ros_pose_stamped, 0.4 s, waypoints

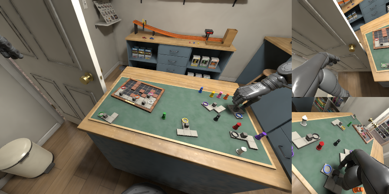R 411 -536 911, 0 0 -100, 12 99 0, 10, tips 15 29 124, 15 65 126, 6 43 74, -10 40 66, -22 39 60. L 426 322 1191, 0 0 -100, -100 0 0, 96, tips 15 12 123, 21 -106 124, 4 -106 125, -13 -107 122, -28 -104 102. Base. Camera 121 -13 1330, 71 -10 -70, -13 -99 1
right_pose: {position: {x: 0.4111, y: -0.5360, z: 0.9110}, orientation: {x: 0.059, y: 0.998, z: -0.001, w: 0.001}}
right_gripper: {position: 0.0102}
right_thumb: {thumb_x: 0.0154, thumb_y: 0.0289, thumb_z: 0.1244}
right_index: {index_x: 0.0151, index_y: 0.0649, index_z: 0.1258}
right_middle: {middle_x: 0.0061, middle_y: 0.0432, middle_z: 0.0741}
right_ring: {ring_x: -0.0099, ring_y: 0.0401, ring_z: 0.0663}
right_little: {little_x: -0.0216, little_y: 0.0389, little_z: 0.0595}
left_pose: {position: {x: 0.4264, y: 0.3220, z: 1.1906}, orientation: {x: -0.707, y: 0.707, z: -0.001, w: 0.001}}
left_gripper: {position: 0.0960}
left_thumb: {thumb_x: 0.0151, thumb_y: 0.0120, thumb_z: 0.1231}
left_index: {index_x: 0.0211, index_y: -0.1056, index_z: 0.1242}
left_middle: {middle_x: 0.0040, middle_y: -0.1062, middle_z: 0.1253}
left_ring: {ring_x: -0.0126, ring_y: -0.1069, ring_z: 0.1215}
left_little: {little_x: -0.0282, little_y: -0.1044, little_z: 0.1022}
base: {forward: 0.0000, left: 0.0000, turn_left: 0.000}

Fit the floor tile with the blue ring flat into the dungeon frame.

right_pose: {position: {x: 0.4113, y: -0.5359, z: 0.9023}, orientation: {x: 0.059, y: 0.998, z: -0.001, w: 0.001}}
right_gripper: {position: 0.0021}
right_thumb: {thumb_x: 0.0144, thumb_y: 0.0322, thumb_z: 0.1244}
right_index: {index_x: 0.0159, index_y: 0.0578, index_z: 0.1259}
right_middle: {middle_x: 0.0058, middle_y: 0.0433, middle_z: 0.0737}
right_little: {little_x: -0.0214, little_y: 0.0388, little_z: 0.0596}
left_pose: {position: {x: 0.4264, y: 0.3220, z: 1.1906}, orientation: {x: -0.707, y: 0.707, z: -0.001, w: 0.000}}
